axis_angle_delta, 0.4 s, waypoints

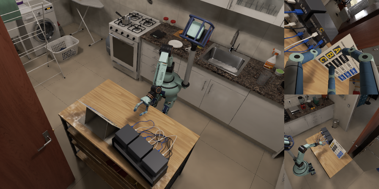R 632 144 249, 91 -5 -42, 15 -89 42, 61, tips 0 -39 147, 33 20 147, -33 19 147. Base. Camera 1478 800 1574, -56 -41 -72, -64 76 6

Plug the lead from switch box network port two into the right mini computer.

position: -4.4 -6.7 3.4; rotation: 0.63 0.15 0.77 2.1; gripper: 6.3; thumb: 0.0 -0.1 0.0; index: 0.1 0.1 0.0; middle: -0.1 0.0 0.0
base: 0.0 0.0 0.0
